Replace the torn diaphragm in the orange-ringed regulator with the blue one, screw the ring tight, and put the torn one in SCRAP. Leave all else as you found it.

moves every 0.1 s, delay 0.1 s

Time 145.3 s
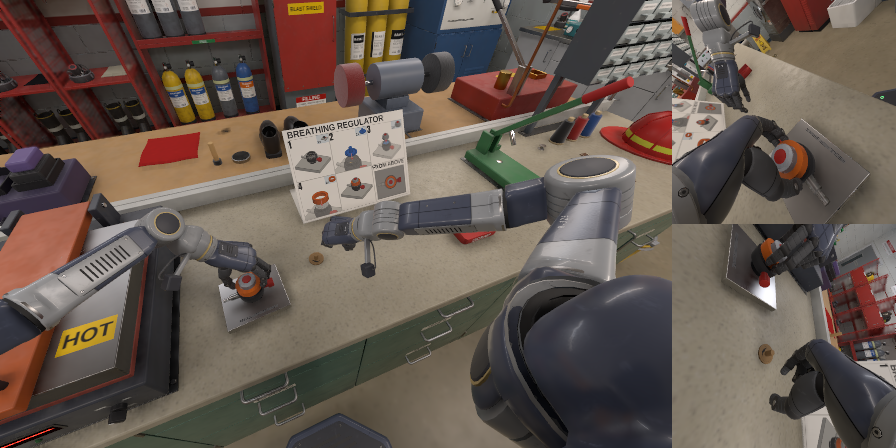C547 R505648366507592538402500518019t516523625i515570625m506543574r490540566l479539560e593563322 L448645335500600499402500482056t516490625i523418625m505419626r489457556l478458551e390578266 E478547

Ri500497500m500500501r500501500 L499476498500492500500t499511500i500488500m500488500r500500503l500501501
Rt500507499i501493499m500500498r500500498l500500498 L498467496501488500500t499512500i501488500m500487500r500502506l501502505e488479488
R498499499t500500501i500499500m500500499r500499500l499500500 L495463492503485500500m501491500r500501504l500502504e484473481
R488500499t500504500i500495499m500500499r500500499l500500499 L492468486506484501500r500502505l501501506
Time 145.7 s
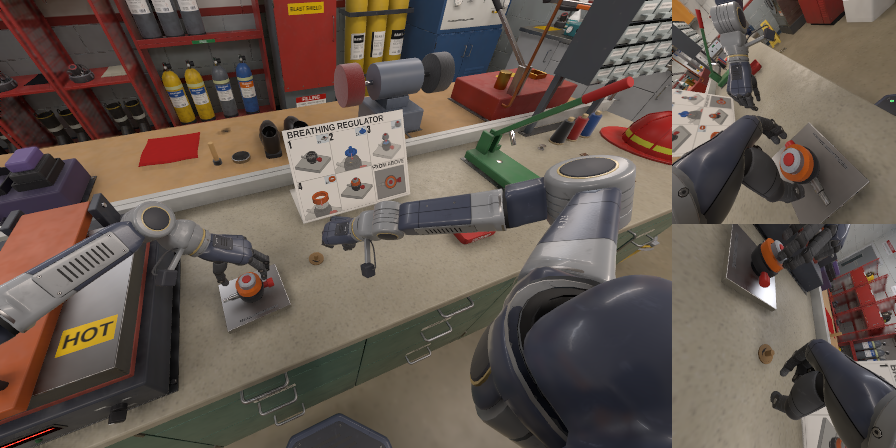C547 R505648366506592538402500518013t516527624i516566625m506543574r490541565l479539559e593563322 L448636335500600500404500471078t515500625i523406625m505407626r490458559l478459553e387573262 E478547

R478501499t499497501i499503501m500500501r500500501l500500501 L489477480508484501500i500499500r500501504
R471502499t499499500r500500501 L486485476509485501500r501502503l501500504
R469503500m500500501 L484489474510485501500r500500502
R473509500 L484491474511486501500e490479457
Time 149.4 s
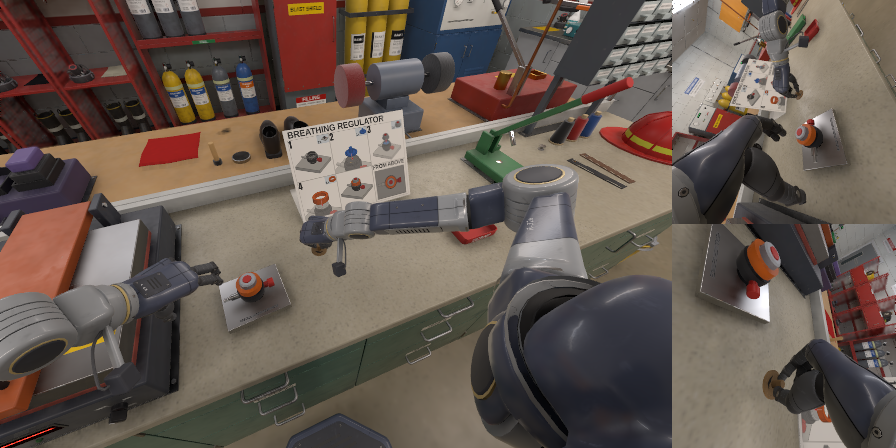C547 R492647368507592539402500520001t515534624i516556625m506544568r490540560l479540554e583570329 L433619313487594531433515428085t515504625i524403625m506404626r490460566l479461560e376552220 E478547

R547495510500509500500m500500497r500501498l500501498
R549499511500509500500
R549500512500510500500m500501498r499501498l500501498
R548501511499510500500e521488482
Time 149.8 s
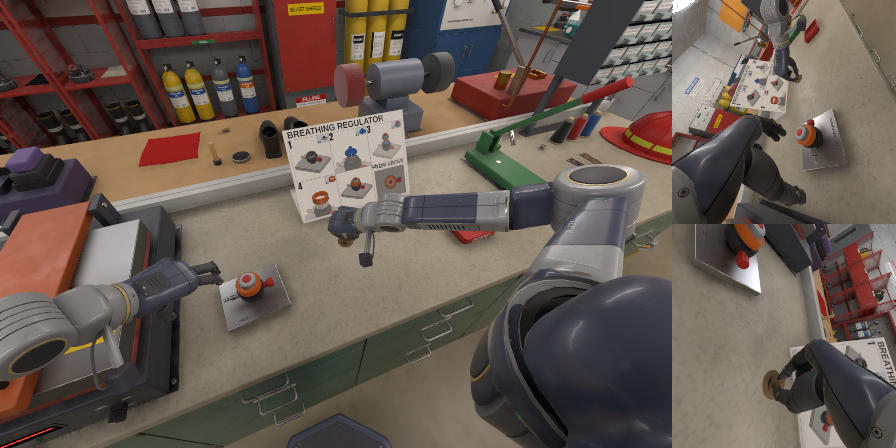C547 R512645373513592537406499534001t515534624i516556625m507544564r490541557l478541552e595565321 L433619313487594531433515428085t515504625i524403625m506404626r490460566l479461560e375552220 E478547

R548502510500509500500e517487483
R548501511500509499500t503515495m500500499r500502499e517489482
R549501511500510499500e512489485
R549501511500510500500e511485486
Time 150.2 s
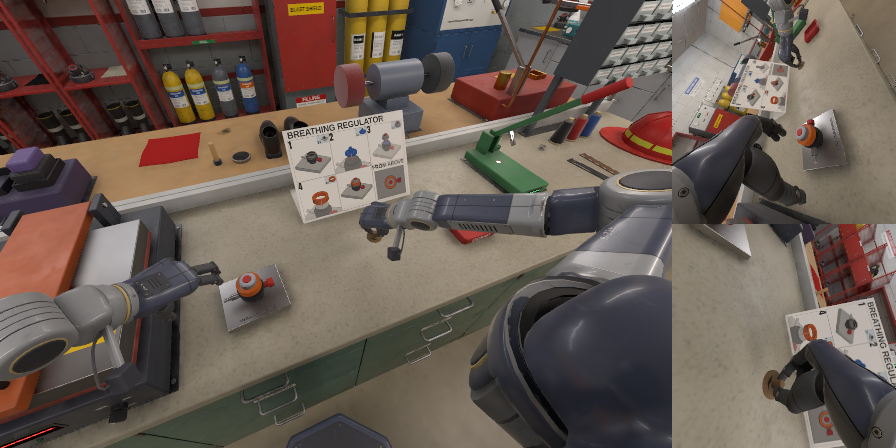C547 R534646378518592534412500547002t515534624i516556625m507545563r490543556l478542551e604560312 L433619313487594531433515428085t515504625i524403625m506404626r490460566l479461560e375552220 E478547

R548501511500509500500
R548500511500509499500
R548501511500510500500
R549500512500510500500e505495491
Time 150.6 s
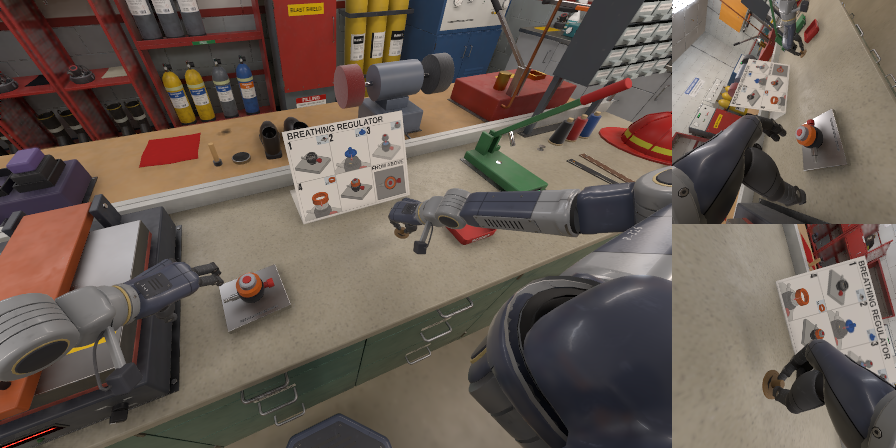C547 R556647383523592531419500559002t515534624i516556625m507545563r490543555l478542551e608554307 L433620313487594531433515428085t515504625i524403625m506404626r490460566l479461560e375553220 E478547

R549500511500509499500e512510483
R548501510501509500500e516524478
R549501510501510500500
R549501511500510500500
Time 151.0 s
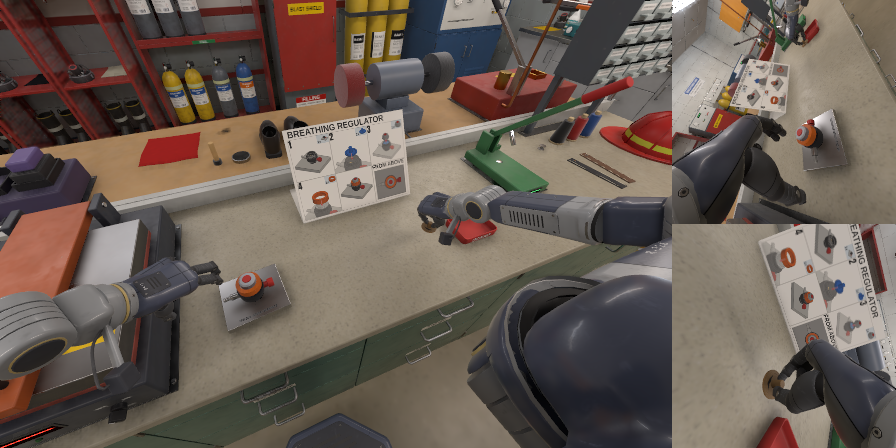C547 R577647388527592528429500571002t515534624i516556625m507545563r490543555l478542551e612556299 L433619313487594531433515428085t515504625i524403625m506404626r490460566l479461560e375552220 E478547

R547500511500509500500
R546500510500509499500e503515493
R542500509500508499500e501512496
R537500508500507500500e500513498
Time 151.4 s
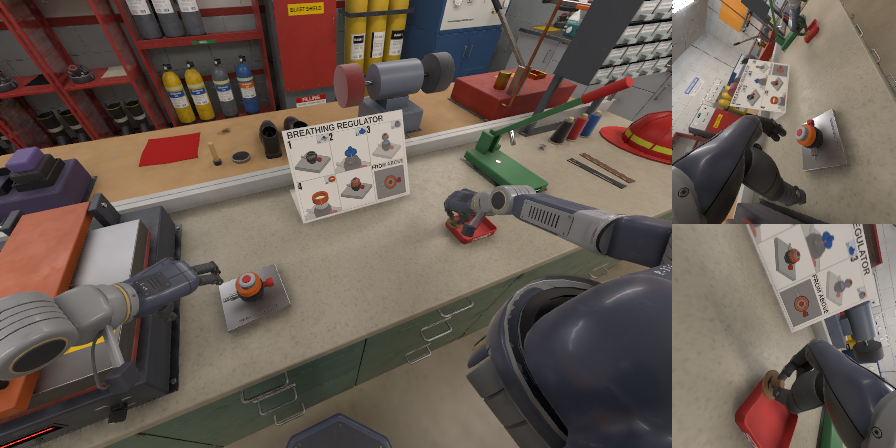C547 R598647393531592523440500580002t515534624i516556625m507545563r490543555l478542551e615565294 L433619313487594531433515428085t515504625i524403625m506404626r490460566l479461560e375552220 E478547

R531500507500506500500e499511500
R524500505500505499500e498507502
R514499503501503499500e498503503
R505499501
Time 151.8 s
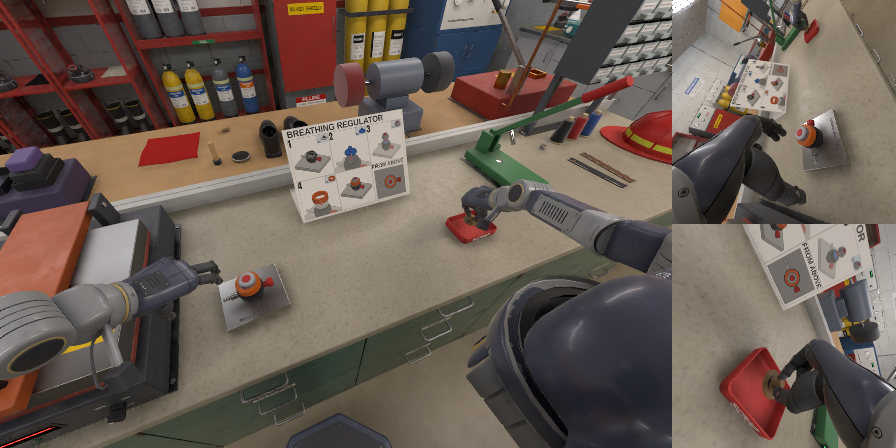C547 R611648396533592520447500585002t515534624i516556625m507545563r490543555l478542551e615570293 L433619313487594531433515428085t515504625i524403625m506404626r490460566l479461560e375552220 E478547

hold
hold
R500498498
hold
R500500499
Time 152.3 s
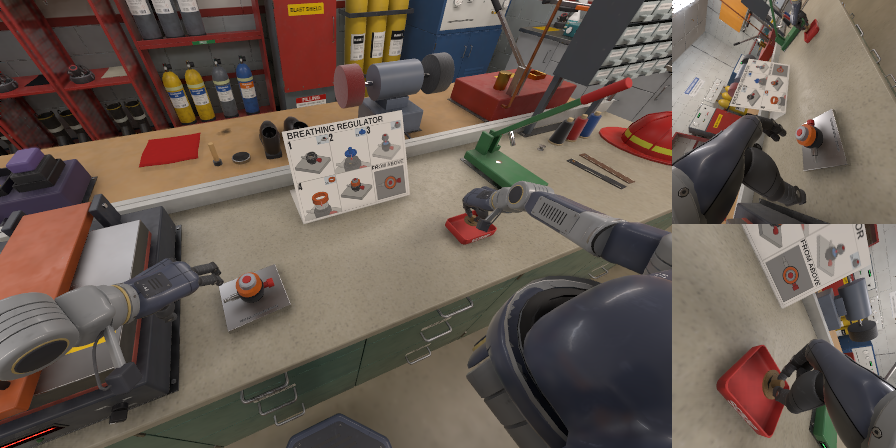C547 R612648397533592521447500585002t515534624i516556625m507545563r490543555l478542551e615571293 L433620313487594531433515428085t515504625i524403625m506404626r490460566l479461560e375553220 E478547

R500506499
R501512499
R502514499
R501514499
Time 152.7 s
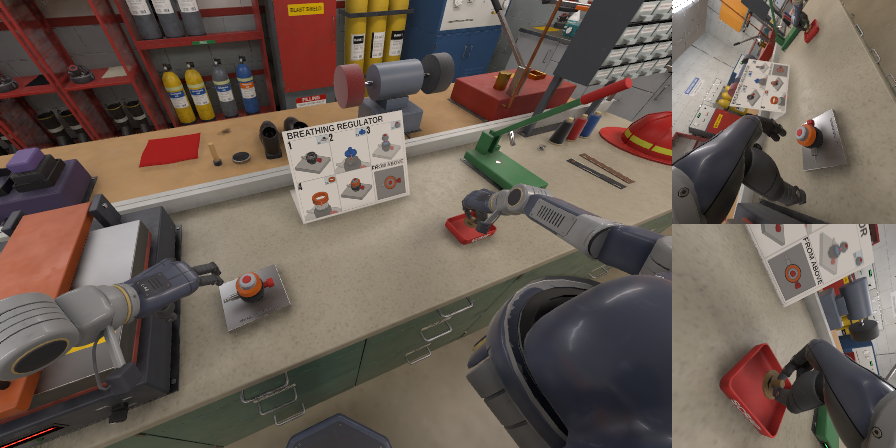C547 R612651397533592521447500585002t515534624i516556625m507545563r490543555l478542551e614573294 L433620313487594531433515428085t515504625i524403625m506404626r490460566l479461560e375553220 E478547

R501512498
R501510498500500500500
R501507499
R500504499
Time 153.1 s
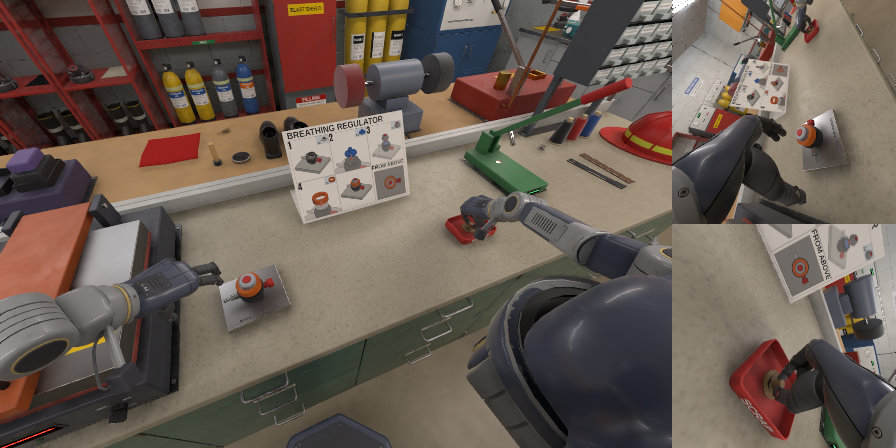C547 R613657397533592521447500585002t515534624i516556625m507545563r490543555l478542551e613578294 L433620313487594531433515428085t515504625i524403625m506404626r490460566l479461560e375553220 E478547

R500502499
hold
hold
hold
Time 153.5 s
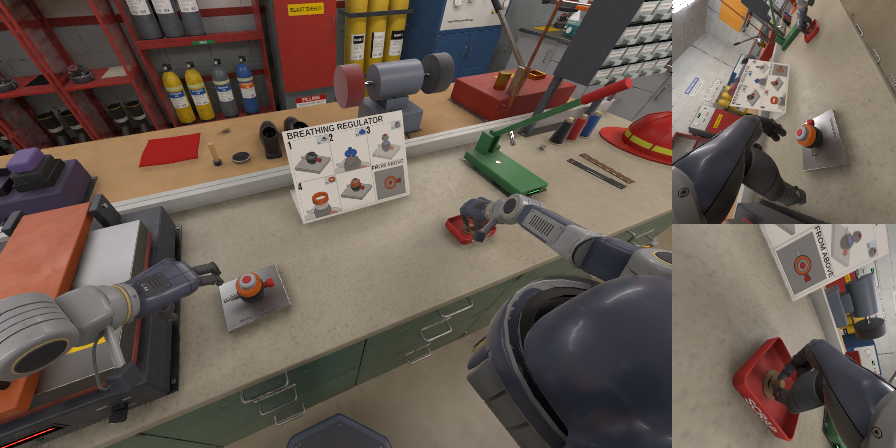C547 R613659397533592521447500585002t515534624i516556625m507545563r490543555l478542551e613580294 L433620313487594531433515428085t515504625i524403625m506404626r490460566l479461560e375553220 E478547

hold
hold
R498499498
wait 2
Rt502514496i502487496
Rt501507498i501494498
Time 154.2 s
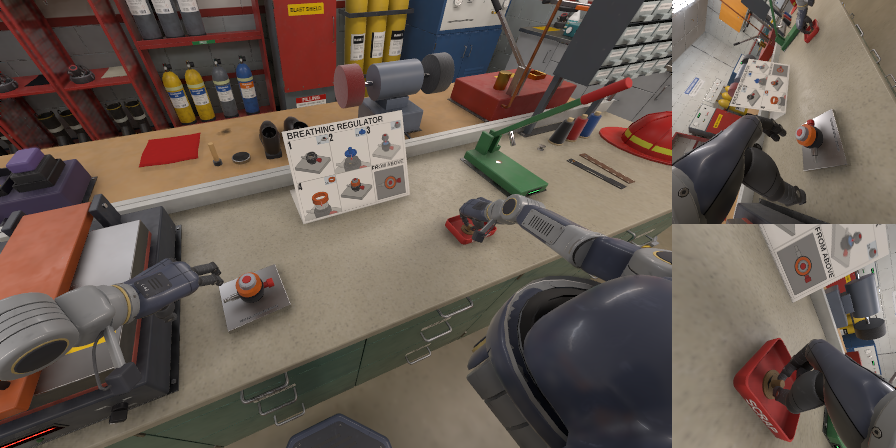C547 R613659397533592521447500585002t515534624i516556625m507545563r490543555l478542551e613579294 L433620313487594531433515428085t515504625i524403625m506404626r490460566l479461560e375553220 E478547

R500499499500498500500t500499500i500500499
Rt500498500i500501500
R500497499500498500500t500497500i500502500
R500488499t500496500i499503500e503492500
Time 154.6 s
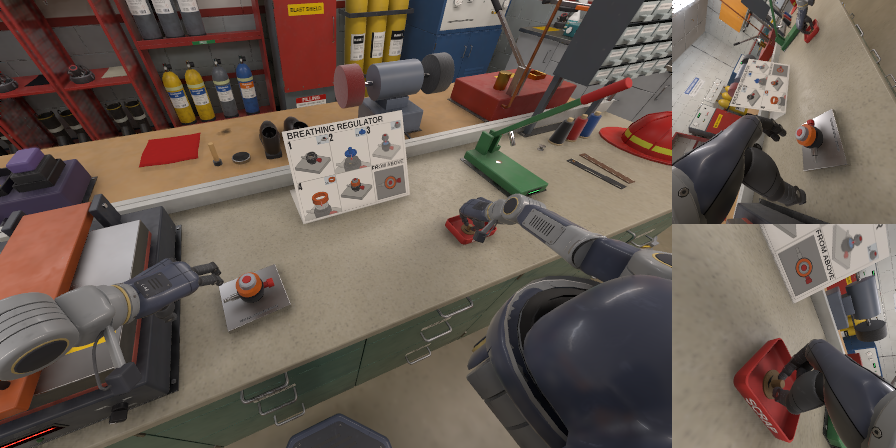C547 R613659397533592521445500584004t515532624i516558625m507545563r490543555l478542551e613580294 L433620313487594531433515428085t515504625i524403625m506404626r490460566l479461560e375553220 E478547

R499478498t500492500i499510500m500499503r500498502l500499502e505483500
R498465494500499500500t500485500i499517500m500500504r500499504l500499503e508474494
R495456488500498500500t500488500i500515500m500498505r500498507l501498506e510468488
R489457477500496501500m500499507l500499504e512469477
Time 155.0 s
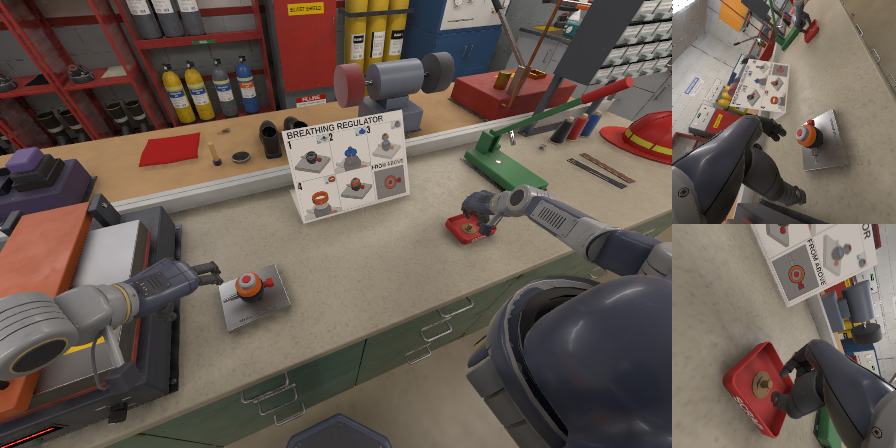C547 R612649396532592522444500583018t515523624i515569626m507544565r490542558l478541553e615573292 L433619313487594531433515428085t515504625i524403625m506404626r490460566l479461560e375552220 E478547

R484462467500494501500m500500506r500500504l500500503e512471470
R482466463500493500500m500501505r500500502l500500502e509472468
R483467464500493500500r500500502
R484471468500494500500
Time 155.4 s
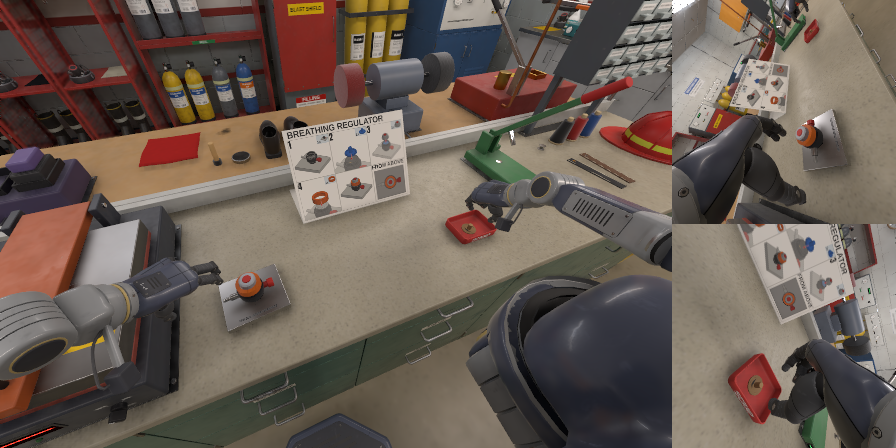C547 R606632384531592525437500578029t515516624i515577626m507543573r490541564l478540557e620559280 L433619313487594531433515428085t515504625i524403625m506404626r490460566l479461560e375552220 E478547

R486475473500495500500r500500502l501500501
R489480479499496501500r500499501
R492485483499497501500
R496491491l500499501
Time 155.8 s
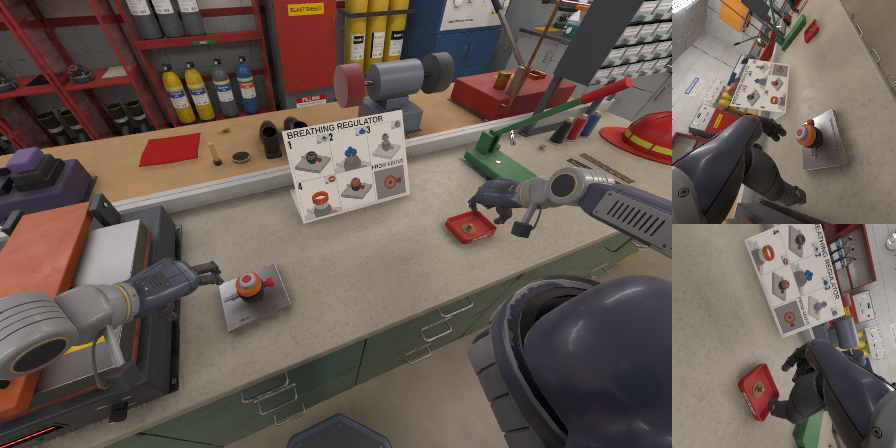C547 R600621372529592527432500573030t515516624i515577626m507544574r490541566l479540559e621552268 L433619313487594531433515428085t515504625i524403625m506404626r490460566l479461560e375552221 E478547

hold
R500500499
hold
hold
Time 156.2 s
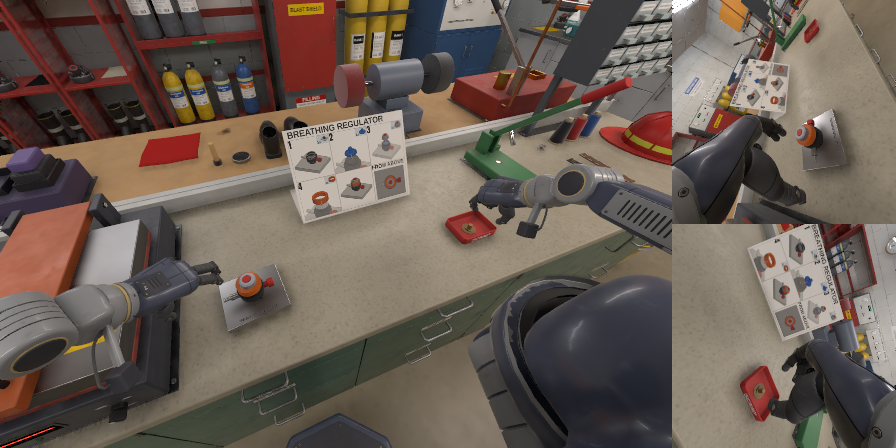C547 R599619370528592527431500572030t515516624i515577626m507544574r490540566l478539560e621551266 L433619313487594531433515428085t515504625i524403625m506404626r490460566l479461560e375552221 E478547

hold
hold
hold
hold
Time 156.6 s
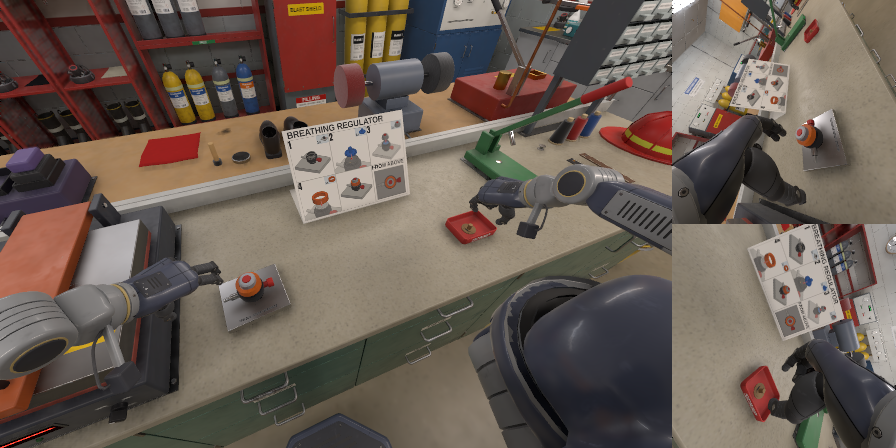C547 R599619370528592527431500572030t515516624i515577626m507544574r490540566l478539560e621551266 L433619313487594531433515428085t515504625i524403625m506404626r490460566l479461560e375552220 E478547

hold
hold
hold
hold
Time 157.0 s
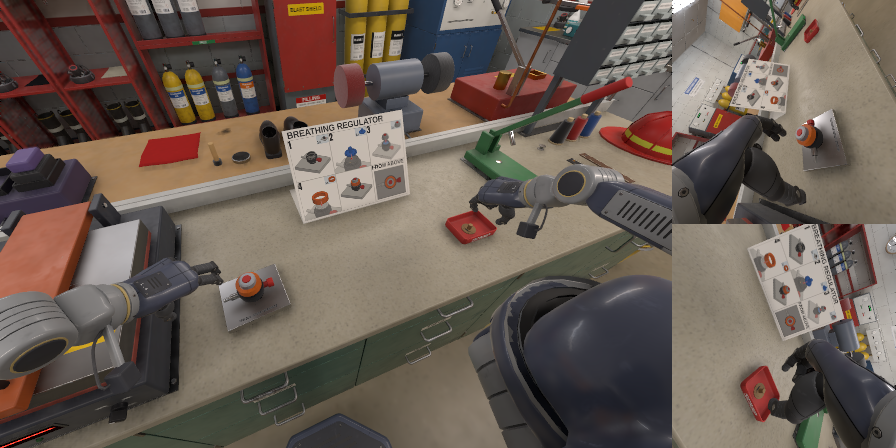C547 R599619370528592527431500572030t515516624i515577626m507544574r490540566l478539560e621551266 L433619313487594531433515428085t515504625i524403625m506404626r490460566l479461560e375552220 E478547

done
